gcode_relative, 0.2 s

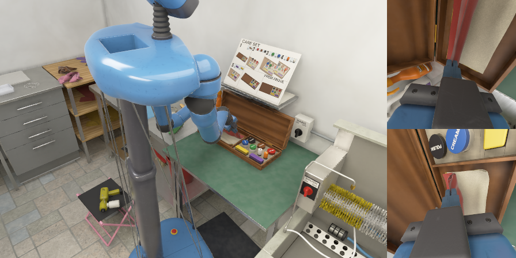R 565 197 943, 55 14 -82, -80 -20 -57, 2. L 518 379 944, 55 14 -82, -80 -20 -57, 2. Base. Camera -358 -998 1949, 38 74 -56, 89 -46 0

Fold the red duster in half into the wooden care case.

T1 G91 G1 X-10.0 Y-2.0 Z-9.2 A0.0 B0.0 C0.0 S5.6
T2 G91 G1 X-10.1 Y-2.0 Z-9.0 A0.0 B0.0 C0.0 S0.0
